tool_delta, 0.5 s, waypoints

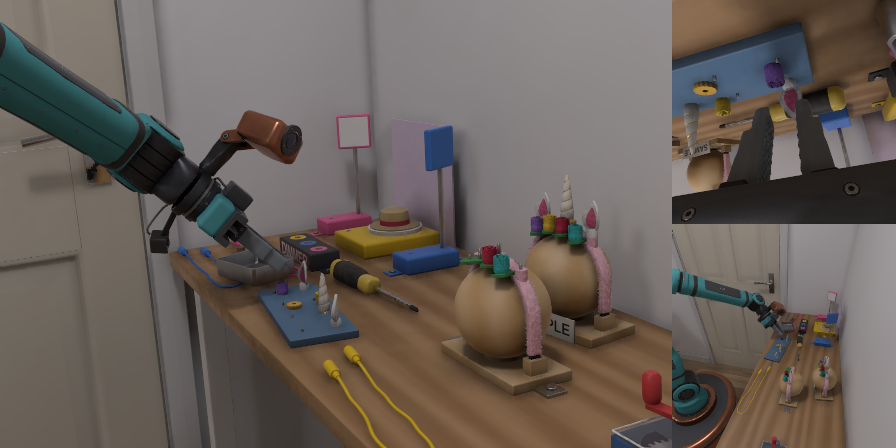R -102 292 1079, 69 71 14, -20 0 98, 19. Base. Camera 352, -1 23 97, 100 6 0

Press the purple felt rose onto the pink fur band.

R504499505500500500505 B500500500
